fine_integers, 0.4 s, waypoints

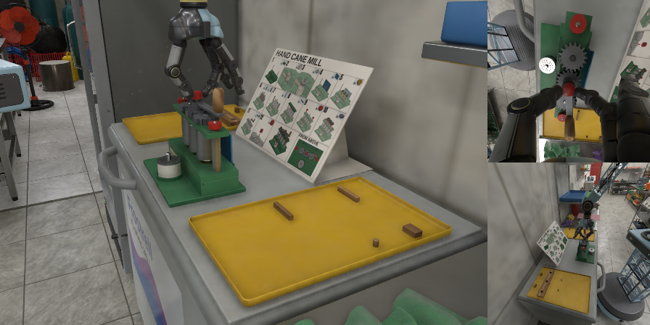R 509 -204 1080, -1 0 -100, 97 -26 -1, 18, tips 0 -22 175, 30 102 174, 0 20 177, -30 96 176. Base. Camera -67 -924 1286, 65 65 -39, 70 -71 0
50877,-20446,107997,-24865,-19102,109,1804,0,-2180,17547,3034,10165,17416,0,1954,17722,-3034,9562,17600,0,0,0

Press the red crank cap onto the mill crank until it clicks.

50858,-20430,107525,-24870,-19108,103,238,0,-380,16747,3034,10865,17016,0,-846,16422,-3034,9527,17616,1,-3,1
